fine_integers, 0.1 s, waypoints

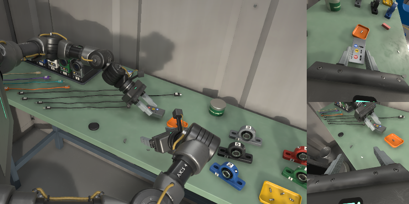R 580 37 980, -23 81 -54, 96 27 -1, 90. L 634 261 901, 64 -52 -57, -63 -78 1, 40. Camera 304 -670 1728, 26 73 -62, 96 -29 7
58021,3737,97966,-13521,-17769,-7323,8986,63379,26104,90148,23908,-8353,12551,3995

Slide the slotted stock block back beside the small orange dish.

57935,3875,97969,-13445,-17843,-7454,8986,63602,26210,87926,23942,-8266,12640,0
